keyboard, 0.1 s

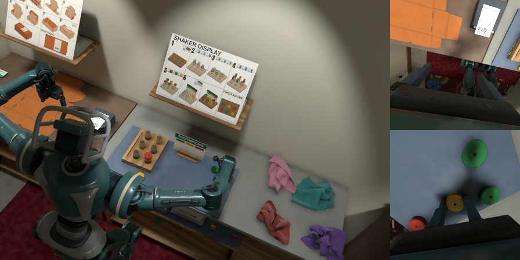R 322 1540 918, -1 100 0, 70 0 72, 41. L -527 1264 1138, 0 100 0, 92 0 -39, 110. Base. Camera 1566, 9 77 63, 99 -12 0

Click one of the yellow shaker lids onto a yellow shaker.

R> a2 r7 w1 x11
